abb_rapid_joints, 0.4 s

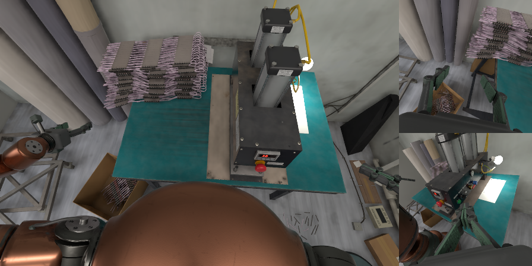R joints -26 45 66 116 -65 90 -47, 305 -476 1082, 66 56 -50, 64 -77 0, 0. L joints 34 121 -80 120 -41 -14 -31, 480 557 912, 73 7 -68, 10 -100 1, 91. Torso joints 358. Camera 108 4 1638, 46 3 -89, 7 -100 0
T_ROB_R: MoveAbsJ [-26.2,45.2,65.8,115.8,-64.7,90.5,-46.7], vmax, fine, tool0;
T_ROB_R: g_MoveTo 0.0;
T_ROB_L: MoveAbsJ [33.9,120.7,-80.0,120.3,-40.9,-13.7,-31.1], vmax, fine, tool0;
T_ROB_L: g_MoveTo 91.1;
Set_torso [357.8];

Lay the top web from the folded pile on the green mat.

T_ROB_R: MoveAbsJ [-26.2,45.3,65.9,115.8,-64.5,90.5,-46.6], vmax, fine, tool0;
T_ROB_R: g_MoveTo 0.1;
T_ROB_L: MoveAbsJ [8.9,121.0,-39.1,127.7,7.4,-19.8,-70.1], vmax, fine, tool0;
Set_torso [356.8];
